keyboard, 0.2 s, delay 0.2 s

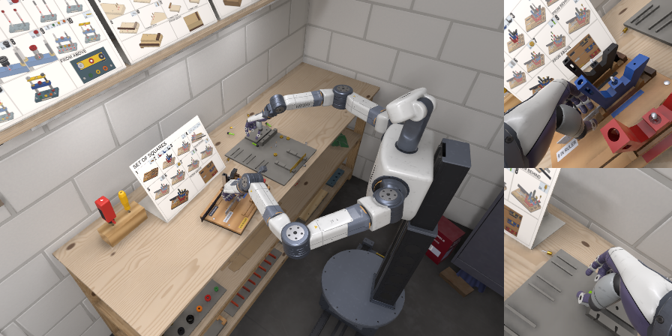R -4 1150 1419, -12 97 -23, -89 0 45, 20, tips 15 22 124, 15 71 125, 6 44 74, -10 40 66, -21 39 59. L -80 1205 1050, -1 100 5, 79 4 -61, 18, tips 15 -30 125, 21 -64 125, 4 -63 125, -12 -63 122, -28 -65 110. Base. Camera 1253, 0 70 72, 100 1 0

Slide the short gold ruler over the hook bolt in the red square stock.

L> r11
